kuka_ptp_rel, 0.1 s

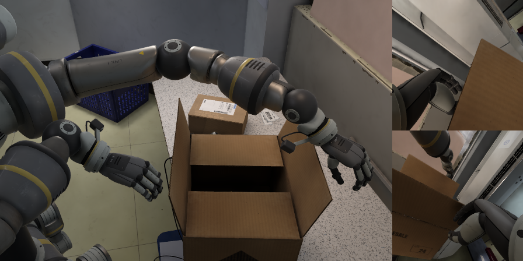R joints 110 -3 -90 115 -146 86 -79, 474 236 306, 24 31 -92, 88 35 34, 22, tips 13 22 104, 18 56 105, 3 57 105, -10 57 102, -23 59 92. L joints -55 123 60 54 102 -31 -5, 782 534 294, 25 16 -96, -97 0 -25, 21, tips 13 -23 104, 18 -56 105, 3 -57 105, -10 -57 102, -23 -59 92. Torso joints 200. Camera 899 -93 878, -52 58 -62, 75 66 -1

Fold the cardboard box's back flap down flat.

R: PTP_REL {A1 0.06, A2 -0.11, A3 -0.01, A4 -0.49, A5 -0.23, A6 -0.33, A7 -0.15}
R: GRIP(22.0)
L: PTP_REL {A1 0.72, A2 -0.71, A3 -0.13, A4 1.50, A5 -0.40, A6 -0.16, A7 0.04}
L: GRIP(21.7)
